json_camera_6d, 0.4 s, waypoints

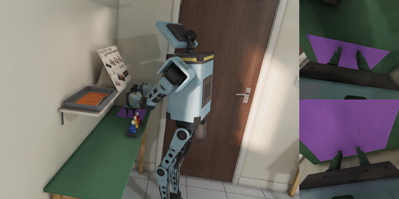R -154 75 2121, -7 84 54, -99 -14 9, 44. L -174 139 1946, -5 82 57, -99 -13 9, 45. Base. Camera 804, 9 -94 -33
{"right": {"position": [-0.154, 0.075, 2.121], "rotation": [-0.146, 0.523, -0.839, -0.987, -0.135, 0.088], "gripper": 0.044}, "left": {"position": [-0.174, 0.139, 1.946], "rotation": [-0.152, 0.561, -0.814, -0.987, -0.130, 0.094], "gripper": 0.045}, "base": [0.000, 0.000, 0.000]}

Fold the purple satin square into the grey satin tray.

{"right": {"position": [-0.156, 0.085, 2.130], "rotation": [-0.152, 0.522, -0.839, -0.987, -0.128, 0.099], "gripper": 0.044}, "left": {"position": [-0.178, 0.147, 1.955], "rotation": [-0.153, 0.560, -0.814, -0.987, -0.123, 0.101], "gripper": 0.045}, "base": [0.000, 0.000, 0.000]}
